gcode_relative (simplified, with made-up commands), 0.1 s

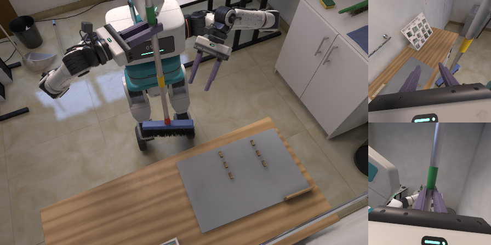R 362 11 741, -36 93 -1, 93 36 0, 20. L 414 136 472, 50 -50 -71, -71 -71 0, 60. Base. Camera 1036 -62 1309, -49 10 -87, 25 97 -3

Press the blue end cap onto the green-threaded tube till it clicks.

T1 G91 G1 X0.0 Y0.0 Z0.0 A0.0 B0.0 C0.0 S0.0
M100 (base) 0.0 0.0 2.9
